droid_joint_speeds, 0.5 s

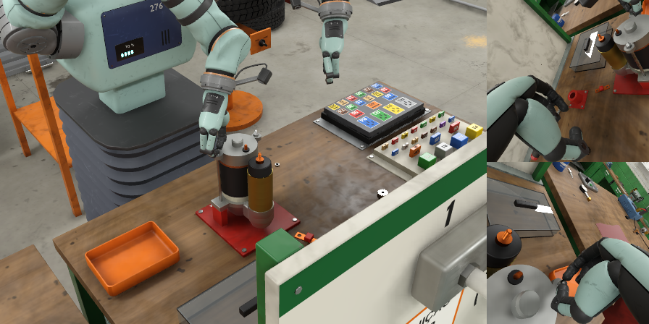R joints 146 15 -132 106 138 -72 165, 422 -52 182, 0 0 -100, 51 -86 0, 2, tips 14 27 91, 15 46 92, 6 37 62. L joints 118 89 -107 124 111 -47 29, 443 212 252, 0 0 -100, -77 64 0, 15, tips 14 -20 91, 14 -59 92, 6 -37 62. Torso joints 277. Base. Camera 1133 -520 795, -64 48 -60, 62 79 -3

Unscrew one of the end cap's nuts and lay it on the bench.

[-0.16, 0.59, 0.12, 0.64, -1.77, 0.53, -0.64, 0.99, 0.003, 0.015, -0.007, 0.004, -0.015, -0.008, 0.000, 0.000, -0.010, 0.00, 0.00, 0.00, 0.00, 0.00, 0.00, 0.00, 0.81, 0.000, 0.000, 0.000, 0.000, 0.000, 0.000, 0.000, 0.000, 0.000, 0.000, 0.000, 0.000, 0.000]
